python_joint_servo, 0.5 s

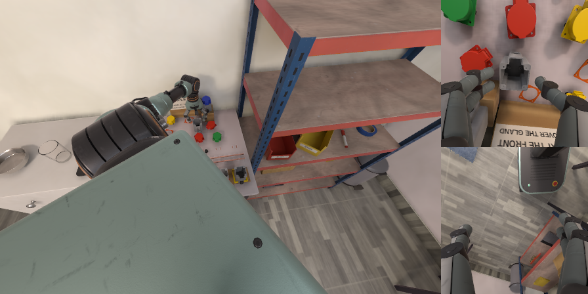R joints -46 9 138 6 -91 -83, 182 -254 99, 0 0 -100, 0 100 0, 126, tips 0 -75 146, 12 74 147, -12 74 147. L joints 8 52 57 54 -79 -52, 391 645 89, 0 -1 -100, -90 43 0, 61, tips 0 40 145, 12 -38 146, -12 -39 147. Torso joints 927. Base. Head 51 57. Camera 96 56 795, 34 42 -84, 78 -63 0
right.servo_j([-0.797, 0.160, 2.404, 0.108, -1.595, -1.453])
right.gripper.move(0.126)
right.move_thumb(0.000, -0.075, 0.146)
right.move_index(0.012, 0.074, 0.147)
right.move_middle(-0.012, 0.074, 0.147)
left.servo_j([0.140, 0.916, 1.002, 0.943, -1.370, -0.900])
left.gripper.move(0.061)
left.move_thumb(0.000, 0.040, 0.145)
left.move_index(0.012, -0.038, 0.146)
left.move_middle(-0.012, -0.039, 0.147)
torso.move(0.927)
base.move(0.000, 0.000, 0.000)
head.move(0.894, 1.000)

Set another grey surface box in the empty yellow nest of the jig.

right.servo_j([-0.796, 0.159, 2.404, 0.108, -1.596, -1.453])
left.servo_j([0.177, 0.897, 0.958, 0.904, -1.362, -0.926])
left.gripper.move(0.062)
left.move_thumb(0.000, 0.039, 0.145)
left.move_index(0.012, -0.039, 0.146)
head.move(0.892, 1.000)
